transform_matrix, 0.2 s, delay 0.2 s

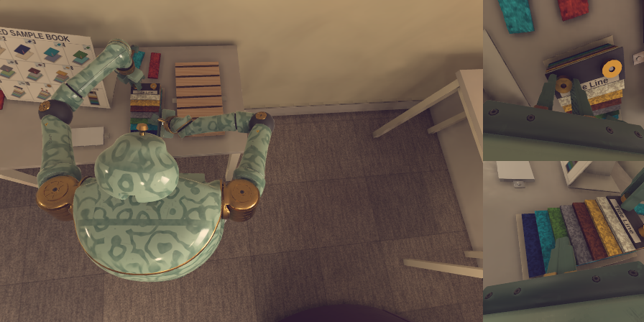R 427 108 43, 33 75 -57, 91 -8 41, 0. L 575 178 73, -1 -1 -100, -51 -86 1, 24. Base. Camera -27 -168 1102, 26 -10 -96, 0 -100 10
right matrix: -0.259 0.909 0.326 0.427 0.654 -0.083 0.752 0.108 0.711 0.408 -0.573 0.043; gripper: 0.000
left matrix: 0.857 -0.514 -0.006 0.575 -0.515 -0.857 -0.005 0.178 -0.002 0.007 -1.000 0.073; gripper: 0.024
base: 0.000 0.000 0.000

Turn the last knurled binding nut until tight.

right matrix: -0.258 0.909 0.327 0.428 0.656 -0.083 0.750 0.108 0.709 0.408 -0.575 0.041
left matrix: 0.296 -0.955 0.004 0.575 -0.955 -0.296 -0.014 0.178 0.014 0.000 -1.000 0.074; gripper: 0.000
